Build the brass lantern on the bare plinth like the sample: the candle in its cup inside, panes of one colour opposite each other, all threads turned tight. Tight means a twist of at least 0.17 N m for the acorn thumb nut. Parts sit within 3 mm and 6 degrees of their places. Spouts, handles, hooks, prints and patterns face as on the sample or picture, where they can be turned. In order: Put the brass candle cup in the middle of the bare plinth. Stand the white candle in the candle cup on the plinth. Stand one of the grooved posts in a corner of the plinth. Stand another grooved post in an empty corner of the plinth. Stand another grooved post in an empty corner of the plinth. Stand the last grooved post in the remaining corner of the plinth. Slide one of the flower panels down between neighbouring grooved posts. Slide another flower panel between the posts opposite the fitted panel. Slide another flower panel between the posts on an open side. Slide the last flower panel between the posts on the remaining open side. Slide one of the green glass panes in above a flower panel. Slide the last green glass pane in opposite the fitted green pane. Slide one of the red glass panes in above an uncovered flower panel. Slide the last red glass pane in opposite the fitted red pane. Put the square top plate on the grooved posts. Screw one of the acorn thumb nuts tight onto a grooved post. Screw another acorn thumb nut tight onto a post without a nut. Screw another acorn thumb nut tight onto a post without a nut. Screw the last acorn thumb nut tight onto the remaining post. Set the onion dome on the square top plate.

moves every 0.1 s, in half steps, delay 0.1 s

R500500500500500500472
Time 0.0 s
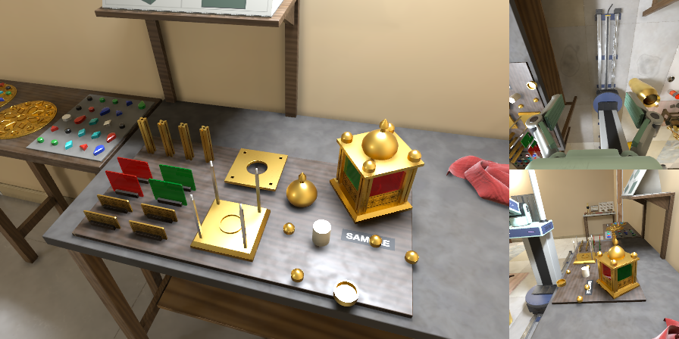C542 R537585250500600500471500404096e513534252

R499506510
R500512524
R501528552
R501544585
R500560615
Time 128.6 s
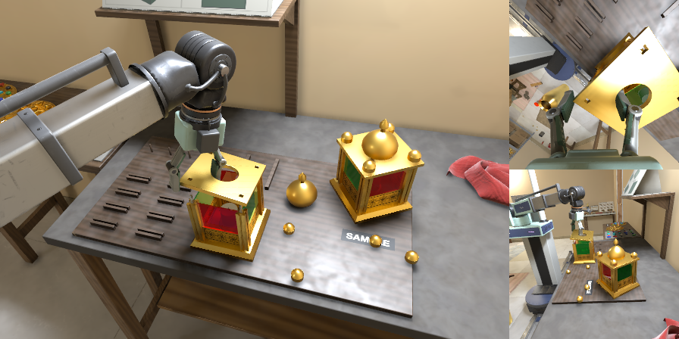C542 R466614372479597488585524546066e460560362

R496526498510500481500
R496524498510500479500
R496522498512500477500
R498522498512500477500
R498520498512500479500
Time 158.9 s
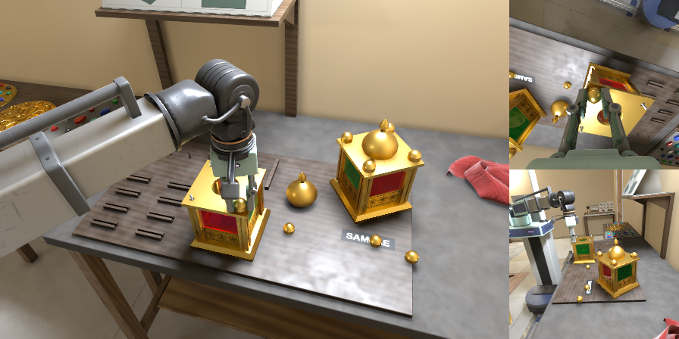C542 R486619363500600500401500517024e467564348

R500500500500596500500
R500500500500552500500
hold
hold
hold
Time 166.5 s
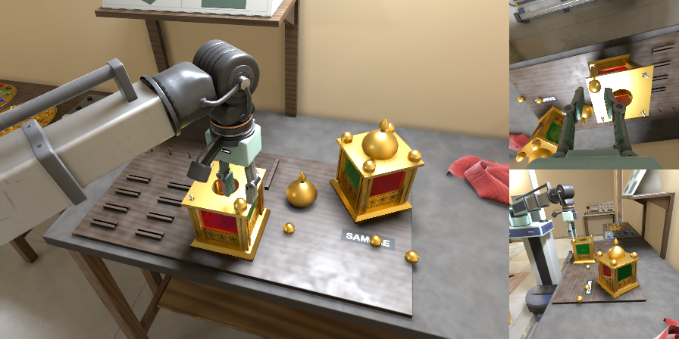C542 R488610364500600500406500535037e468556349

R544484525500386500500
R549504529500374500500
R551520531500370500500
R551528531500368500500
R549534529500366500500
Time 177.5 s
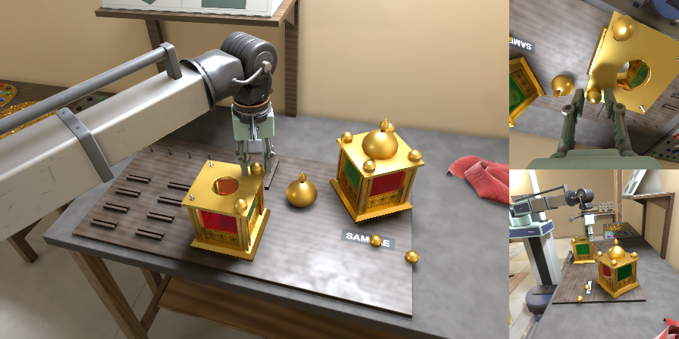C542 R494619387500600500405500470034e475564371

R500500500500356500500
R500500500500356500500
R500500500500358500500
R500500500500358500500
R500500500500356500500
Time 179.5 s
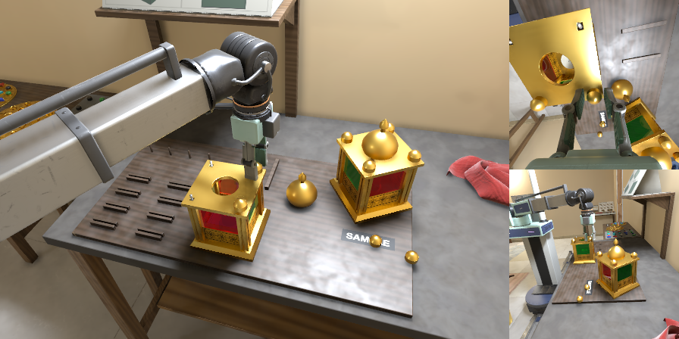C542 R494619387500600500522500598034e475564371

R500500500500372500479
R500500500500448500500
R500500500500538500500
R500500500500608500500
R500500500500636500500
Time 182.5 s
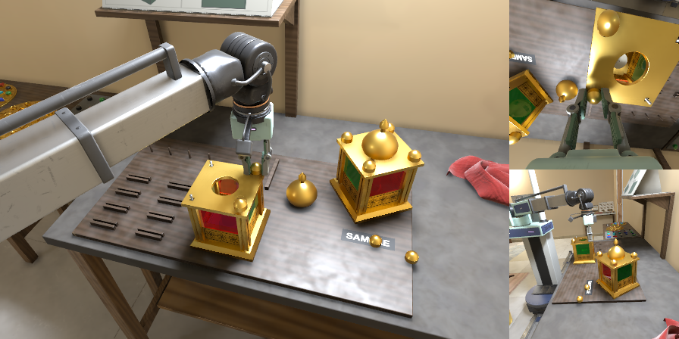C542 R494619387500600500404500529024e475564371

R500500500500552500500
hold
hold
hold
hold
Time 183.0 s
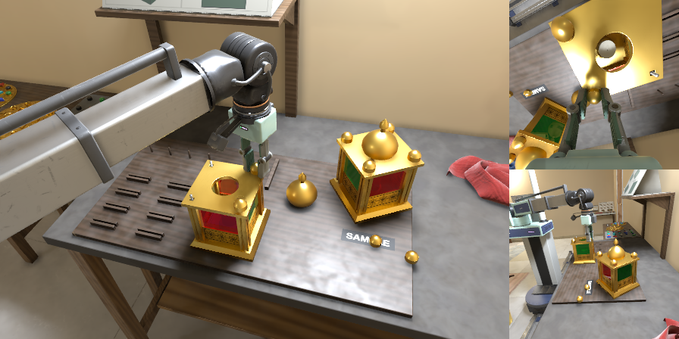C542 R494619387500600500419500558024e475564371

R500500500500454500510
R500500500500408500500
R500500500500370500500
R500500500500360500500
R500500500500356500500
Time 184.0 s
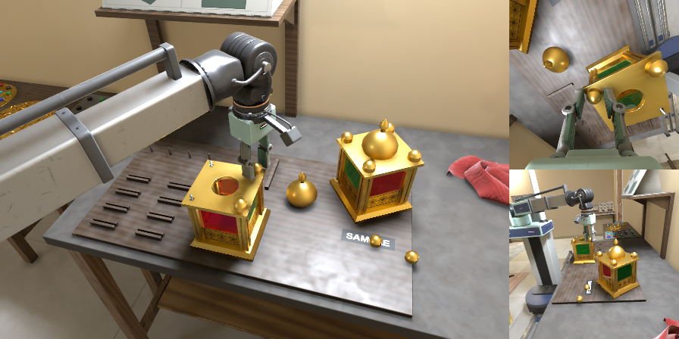C542 R494619387500600500449500414034e475564371

R500500500500358500500
R500500500500358500500
R500500500500356500500
R500500500500356500500
R500500500500356500500
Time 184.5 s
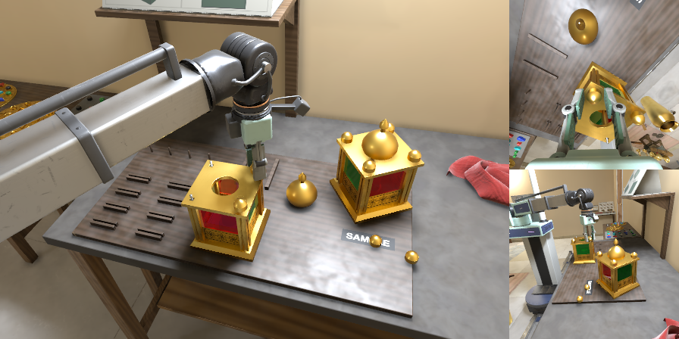C542 R494619387500600500549500413034e475564370

R500500500500356500500
R500500500500356500500
R500500500500356500500
R500500500500358500500
R500500500500358500500
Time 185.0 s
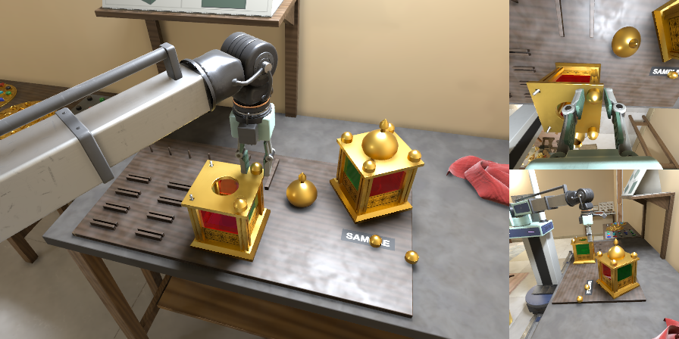C542 R494619387500600500600500499034e475564371

R500500500500356498500
R500500500500356498500
R500500500500356500500
R500500500500356500500
R500500500500356500500
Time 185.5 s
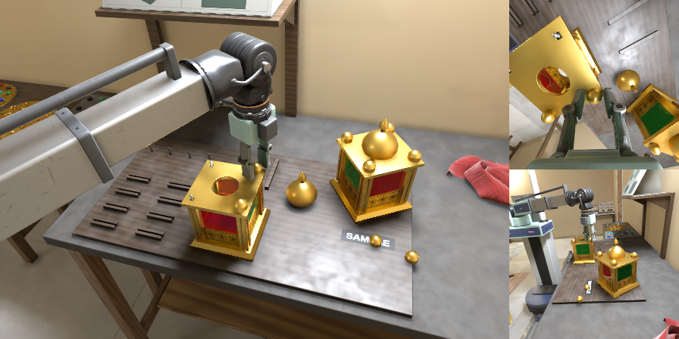C542 R494619387500600500551500586034e475564371

R500500500500356500500
R500500500500358500500
R500500500500372500480
R500500500500450500500
R500500500500538500500
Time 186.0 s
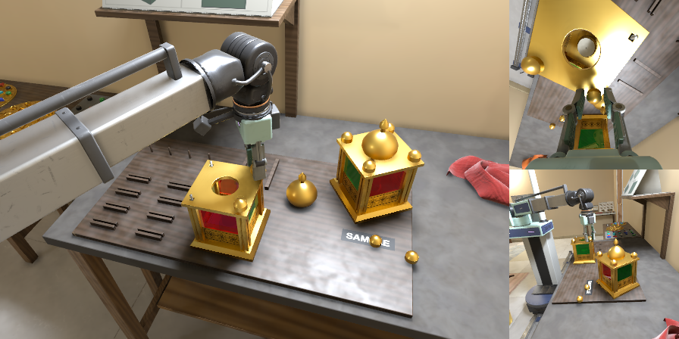C542 R494619387500600500463500593024e475564371

R500500500500608500500
R500500500500634500500
R500500500500642500500
R500500500500644500500
R500500500500644500500
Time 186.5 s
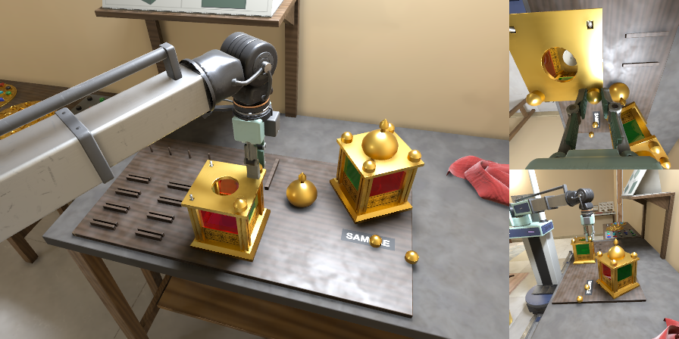C542 R494619387500600500549500587024e475564371

R500500500500644500500
R500500500500644500500
R500500500500644500500
R500500500500644500500
R500500500500644500500
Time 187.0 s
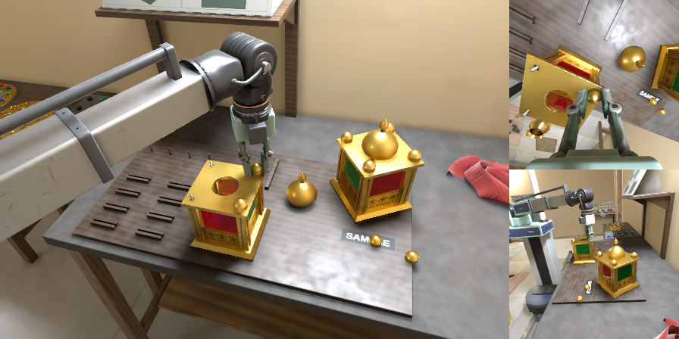C542 R494619387500600500599500512024e475564371

R500500500500644500500
R500500500500642500500
R500500500500642500500
R500500500500644500500
R500500500500644500500
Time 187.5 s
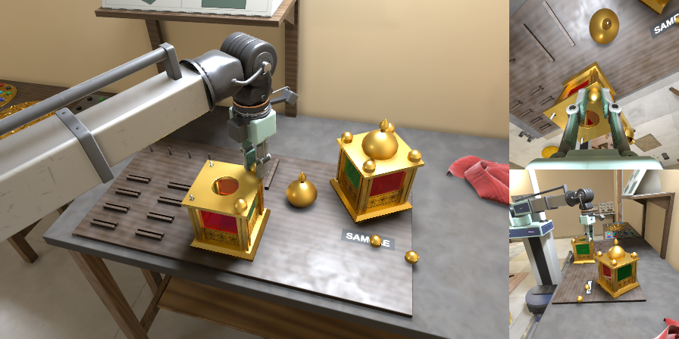C542 R494619387500600500560500420024e475564371

R500500500500644500500
R500500500500644500500
R500500500500644500500
R500498500500644500500
R500498500500644500500
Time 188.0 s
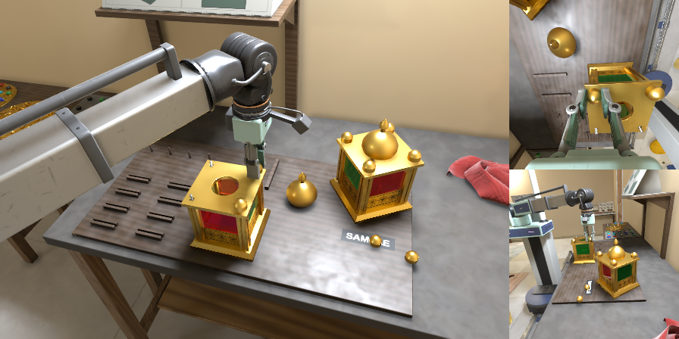C542 R494619387500600500451500413024e475564371

R500498500500644500500
R500498500500644500500
R500498500500644500500
R500498500500644500500
R500498500500644500500
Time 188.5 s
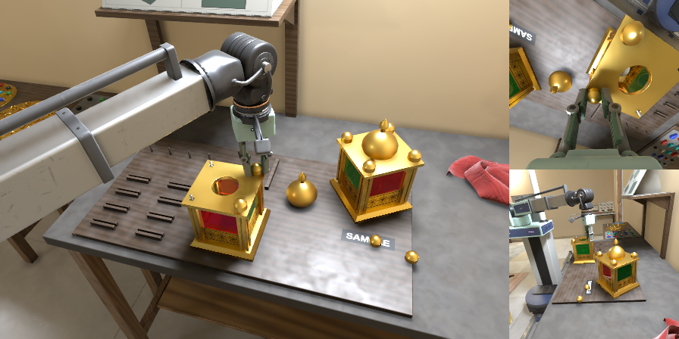C542 R494619387500600500401500488024e475564371

R500498500500636500500
R500498500500596500500
R500498500500552500500
hold
hold
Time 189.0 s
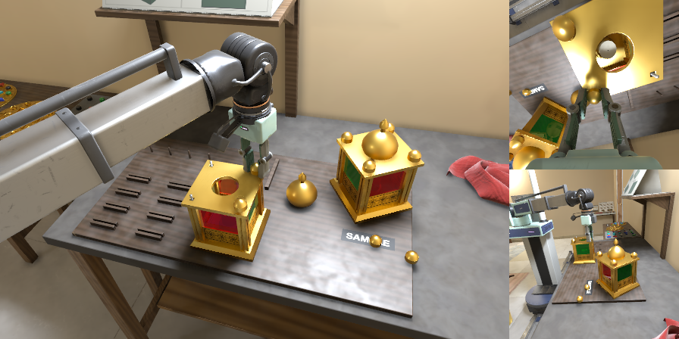C542 R494619387500600500419500558024e475564371

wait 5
R500496500
hold
hold
R500496500500454500510
R500496500500406500500
R500496500500370500500
R500498500500360500500
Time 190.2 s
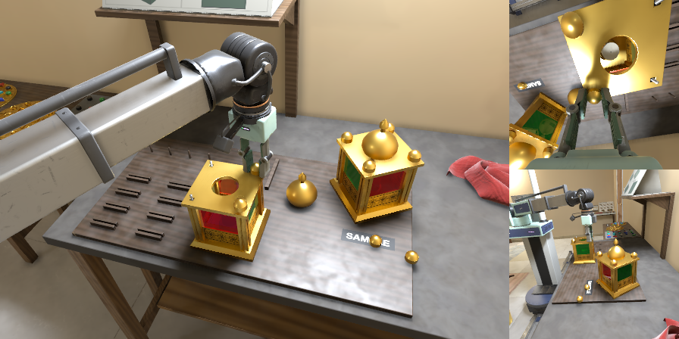C542 R494619387500600500405500531034e475564371

R500502500500358500500
R500502500500356500500
R500500500500356500500
R500500500500356500500
R500500500500358500500
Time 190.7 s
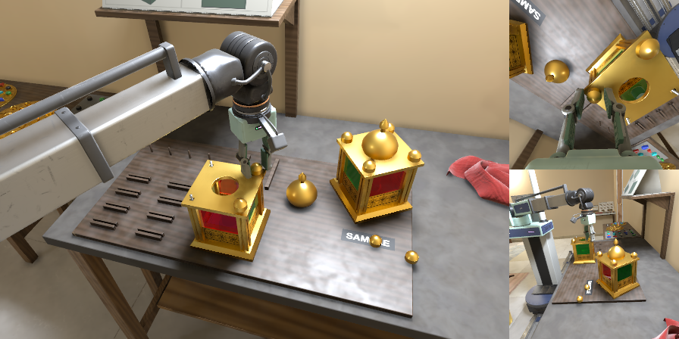C542 R494619387500600500419500442034e475564371

R500500500500358500500
R500500500500356500500
R500500500500356500500
R500500500500356500500
R500500500500356500500
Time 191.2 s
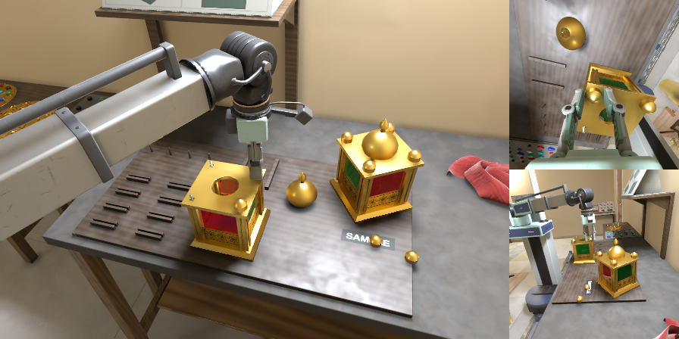C542 R494619387500600500509500400034e475564370

R500500500500356500500
R500500500498356500500
R500500500498356500500
R500500500500356500500
R500500500500358500500
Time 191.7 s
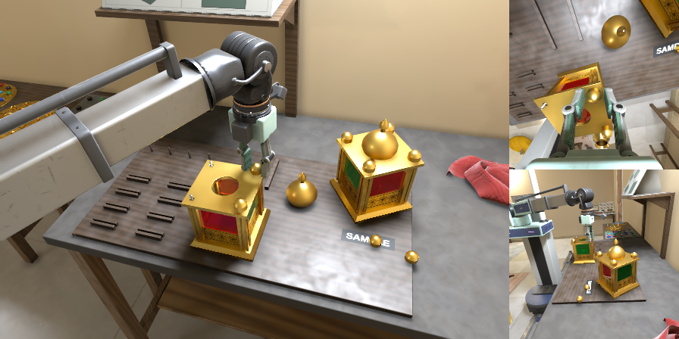C542 R494619387500600500595500468034e475564371

R500500500500358500500
R500500500500356500500
R500500500500356500500
R500500500500356500500
R500500500500356500500
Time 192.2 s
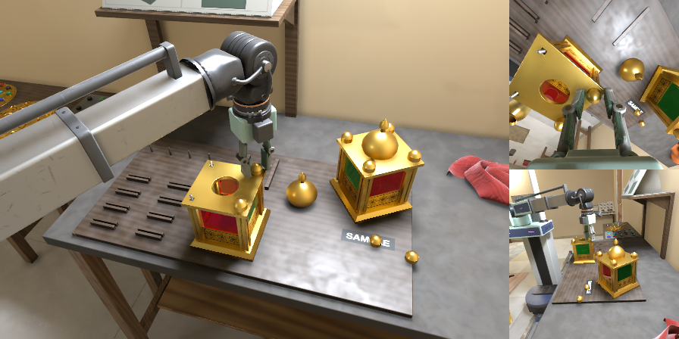C542 R494619387500600500575500566034e475564371

R500500500500356500500
R500500500500356500500
R500500500500358500500
R500500500500372500480
R500500500500450500500
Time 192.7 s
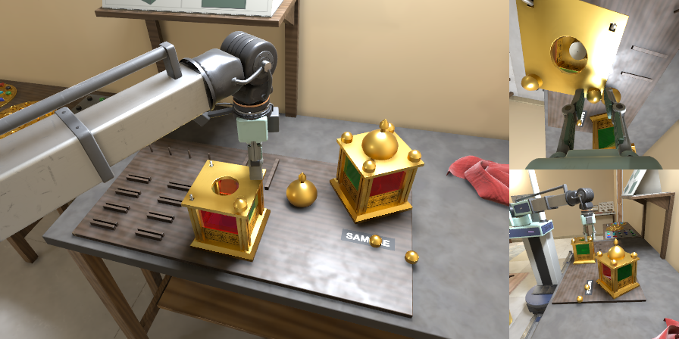C542 R494619387500600500481500598034e475564371

R500500500500538500500
R500500500500608500500
R500500500500634500500
R500500500500642500500
R500500500500644500500
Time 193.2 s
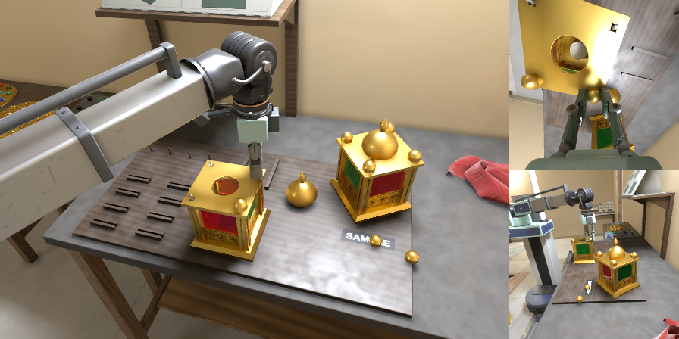C542 R494619387500600500509500600024e475564371

R500500500500644500500
R500500500500644500500
R500500500500644500500
R500500500500644500500
R500500500500644500500
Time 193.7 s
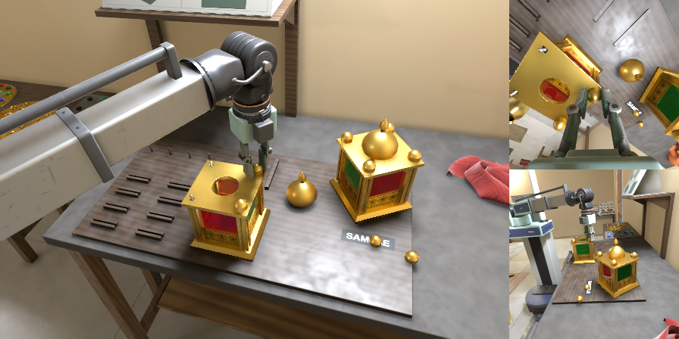C542 R494619387500600500595500532024e475564371

R500500500500644500500
R500500500500644500500
R500500500500644500500
R500500500500644500500
R500500500500642500500
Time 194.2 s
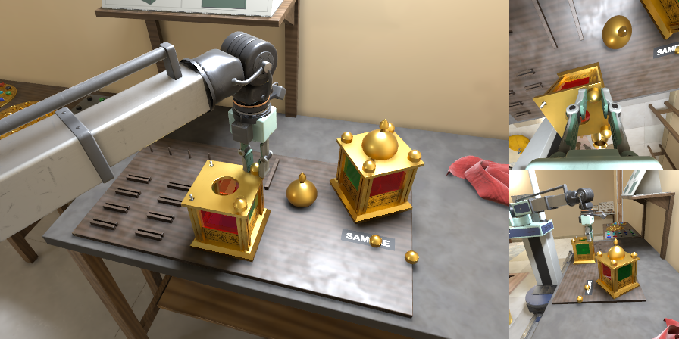C542 R494619387500600500575500434024e475564371

R500500500500642500500
R502500500500644500500
R502500500500644500500
R502500500500644500500
R502500500500644500500
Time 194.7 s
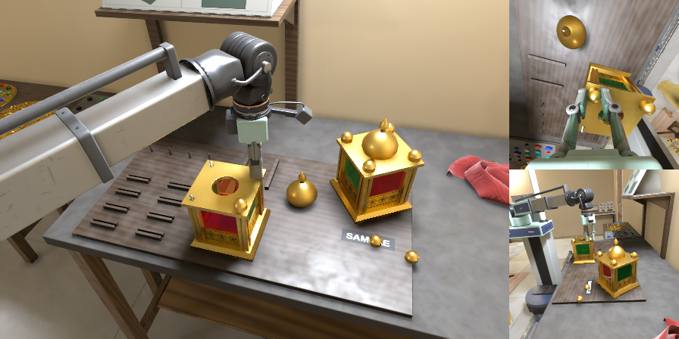C542 R494619387500600500481500402024e475564371

R500500500500644500500
R500500500500644500500
R500498500500644500500
R500498500500644500500
R500498500500644500500
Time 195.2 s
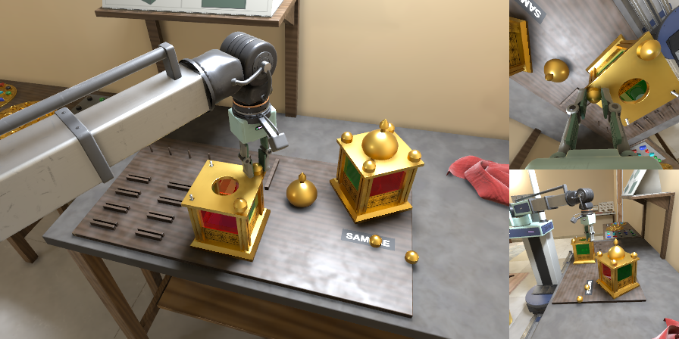C542 R494619387500600500405500468024e475564371

R500498500500644500500
R500498500500636500500
R500498500500596500500
R500498500500552500500
hold
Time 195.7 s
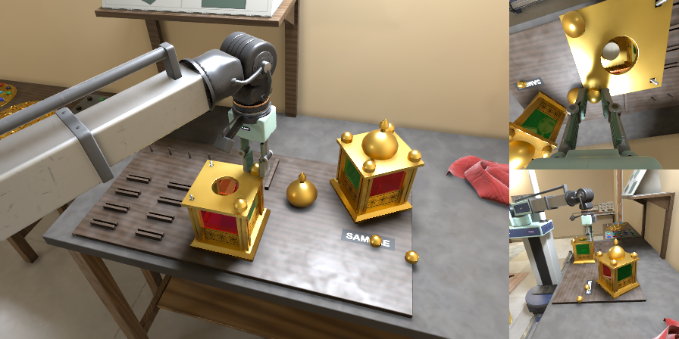C542 R494619387500600500416500555024e475564371

hold
hold
hold
R500498500500454500510
R500498500500406500500
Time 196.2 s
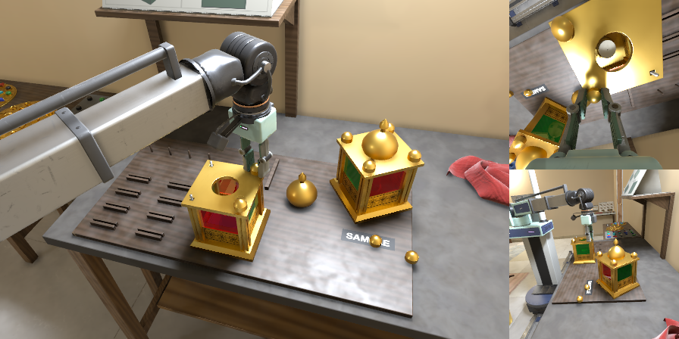C542 R494619387500600500416500554024e475564371

R500498500500370500500
R500500500500360500500
R500502500500358500500
R500500500500356500500
R500500500500356500500
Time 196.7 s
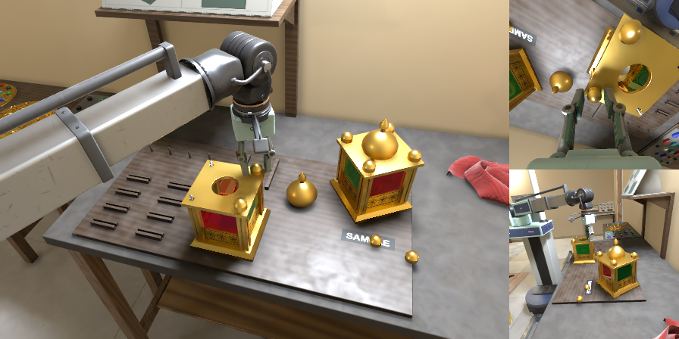C542 R494619387500600500408500460034e475564371

R500500500500356500500
R500500498500356500500
R500500500500356500500
R500500500500358500500
R500500500498358500500
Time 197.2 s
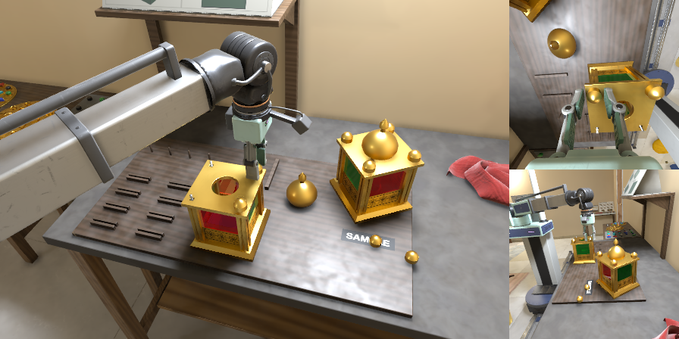C542 R494619387500600500489500401034e475564370

R500500500498356500500
R500500500500356500500
R500500500500356500500
R500500500500356500500
R500500500500356500500
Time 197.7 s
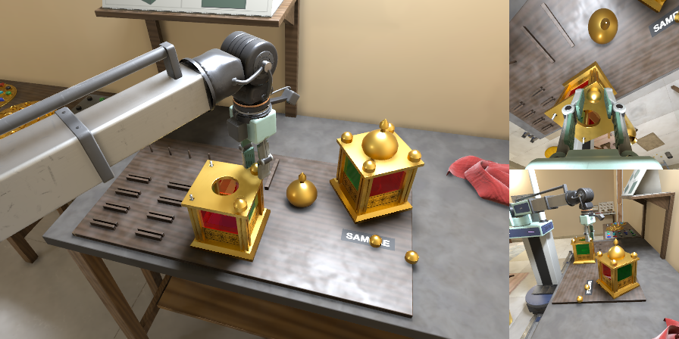C542 R494619387500600500580500440034e475564371

R500500500500356500500
R500500500500358500500
R500500500500358500500
R500500500500356500500
R500500500500356500500
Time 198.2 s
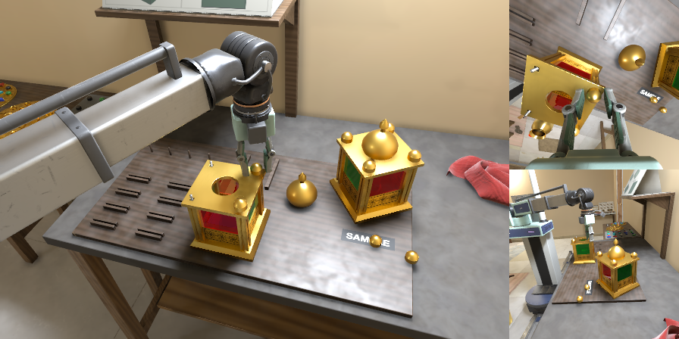C542 R494619387500600500592500540034e475564371

R500500500500356500500
R500500500500372500484
R500500500500450500500
R500500500500538500500
R500500500500606500500
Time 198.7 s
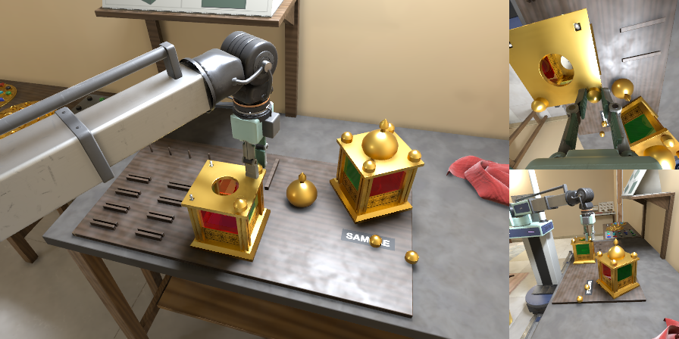C542 R494619387500600500552500585024e475564371

R500500500500634500500
R500500500500642500493
R500500500500644500504
R500500500500644500500
R500500500500644500500
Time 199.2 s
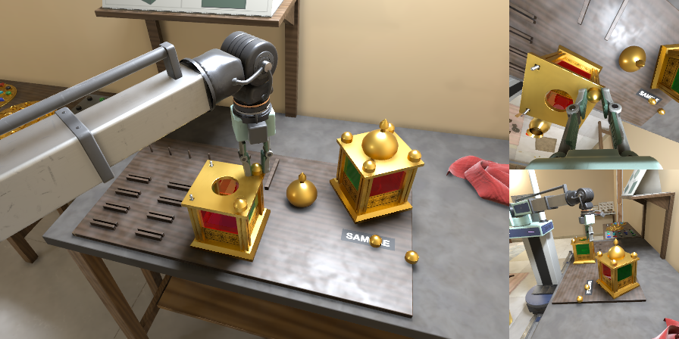C542 R494619387500600500600500502024e475564371

R500500500500644500500
R500500500500644500500
R500500500500644500500
R500500500500644500500
R500500500500644500500
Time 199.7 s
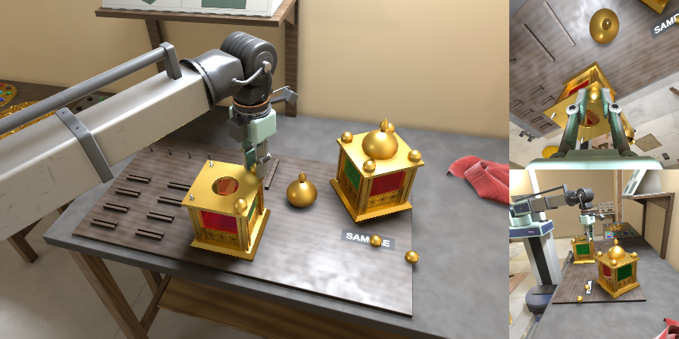C542 R494619387500600500560500420024e475564370

R500500500500644500500
R500500500500644500500
R500500500500644500500
R500500500500644500500
R500500500500644500500
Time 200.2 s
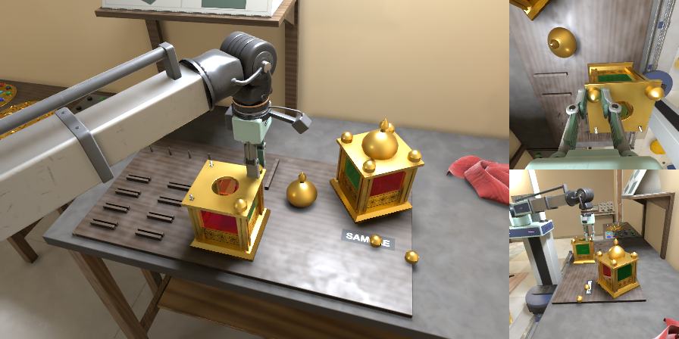C542 R494619387500600500451500413024e475564371

R500500500500644500500
R500500500500644500500
R500500500500644500500
R500500500500640500500
R500500500500620500500
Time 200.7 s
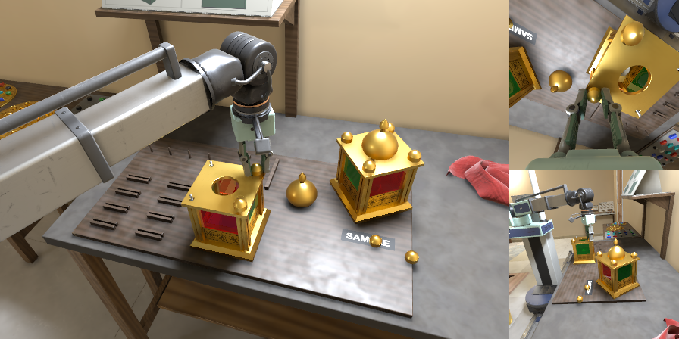C542 R494619387500600500400500497025e475564371

R500500500500596500500
R500500500500564500500
R500500500500542500500
hold
hold
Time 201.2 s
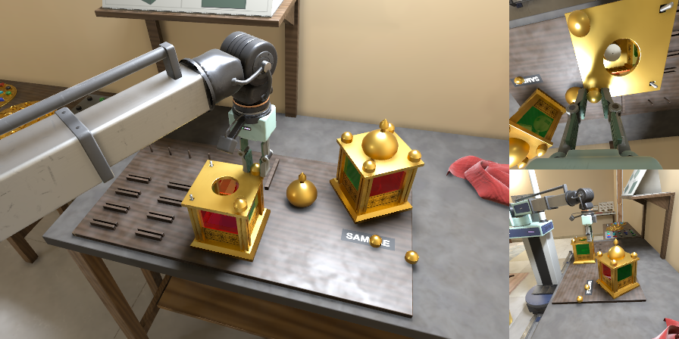C542 R494619387500600500410500544024e475564371

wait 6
R500502500
hold
hold
R500502500500458500510
R500502500500416500500
R500500500500380500500
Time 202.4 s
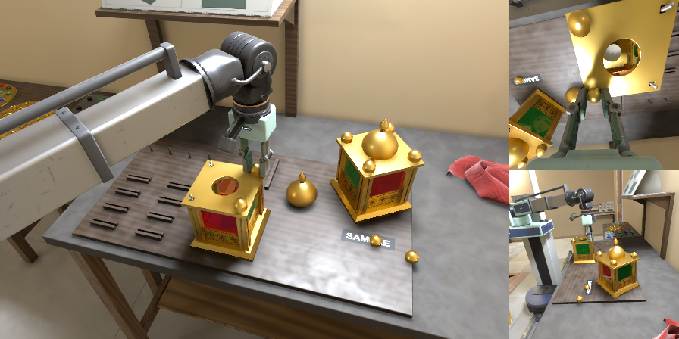C542 R494619387500600500406500534025e475564371

R500500500500370500500
R500500500500368500500
R500500500500368500500
R500500500500368500500
R500500500500368500500
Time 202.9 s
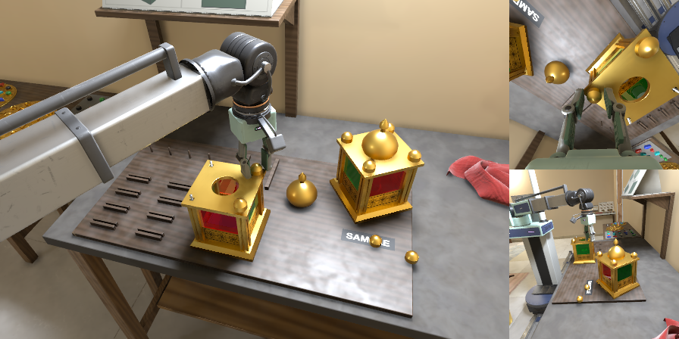C542 R494619387500600500417500445034e475564371

R500500500500368500500
R500500500500382500484
R500500500500456500500
R500500500500542500500
R500500500500608500500
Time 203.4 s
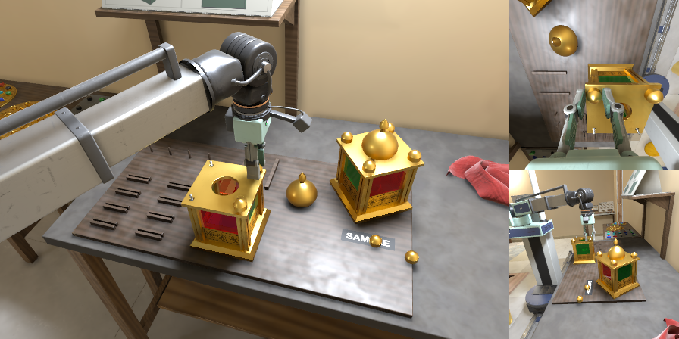C542 R494619387500600500467500406025e475564371

R500500500500636500500
R500500500500642500500
R500500500500644500492
R500500500500644500500
R500500500500642500500
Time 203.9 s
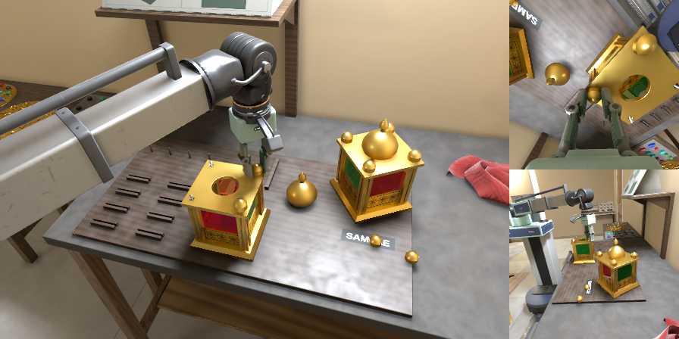C542 R494619387500600500403500477025e475564371

R500500500500622500500
R500500500500596500500
R500500500500564500500
R500500500500540500500
R500500500500522500500
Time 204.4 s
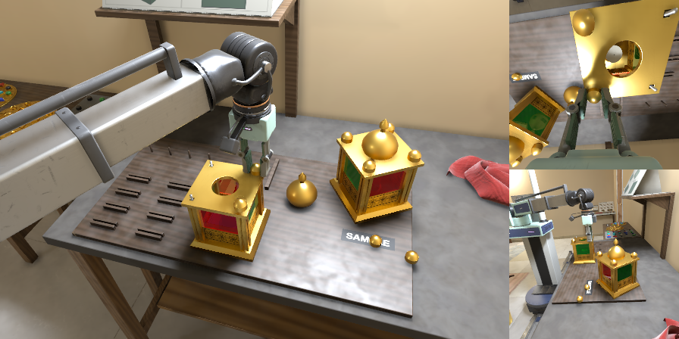C542 R494619387500600500408500539024e475564371

hold
R500500500500504500504
hold
hold
hold
hold
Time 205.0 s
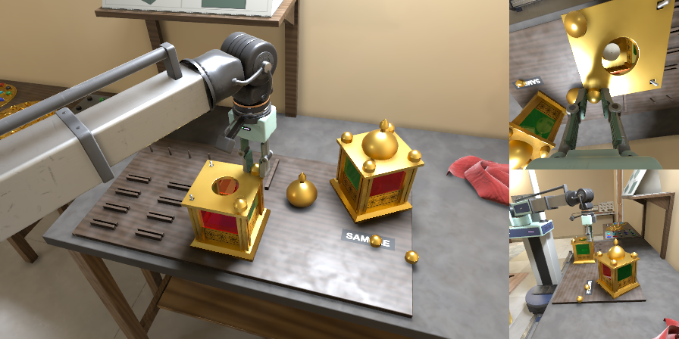C542 R494619387500600500410500545024e475564371

R500500500500500500510
hold
hold
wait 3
R500484500
R500464500
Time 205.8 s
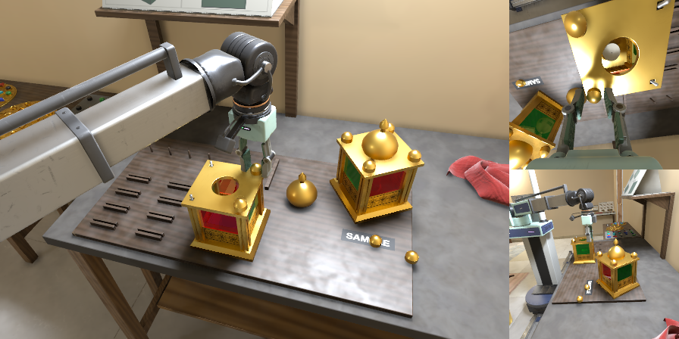C542 R494619387500600500411500545034e475564371

R502434500
R506418499500498500508
R525438491500484500500
R548474485500464500500
R565514478500434500500
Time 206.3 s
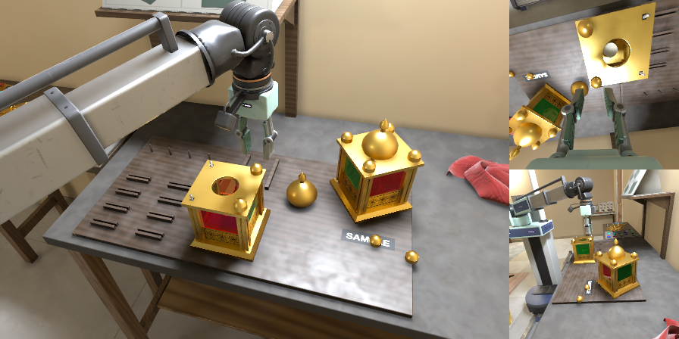C542 R497607386500600500407500537042e478553370

R575536476500406500500
R579546474500384500500
R583552472500372500500
R585554473500366500500
R585556471500364500500
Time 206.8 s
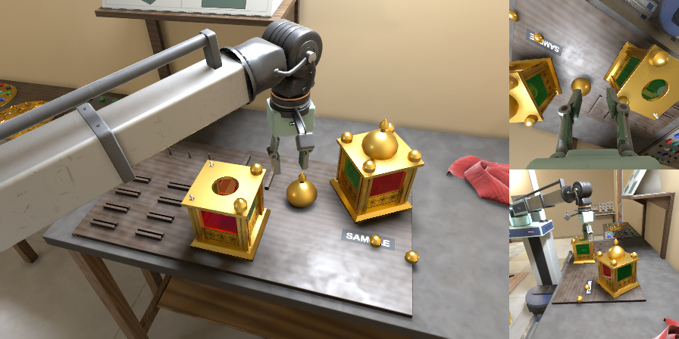C542 R514616381500600500409500459042e494561366

R587554471500362500500
R587554471500362500500
R587554473500362500500
R585554471500362498500
R585556471500362498500
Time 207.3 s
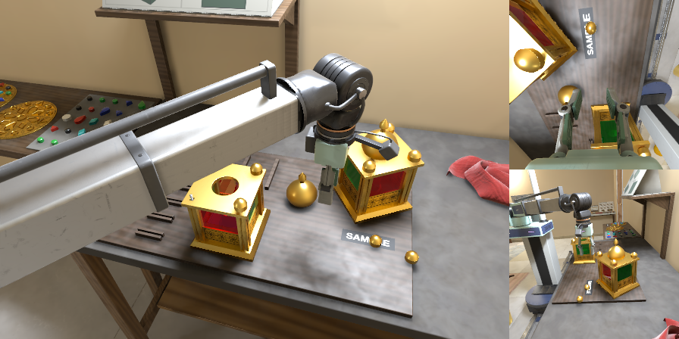C542 R530626375499600500475500403042e508569362

R585554471500364500500
R583550474500372500500
R577550476500386500500
R569552477500412500500
R558554480500438500500
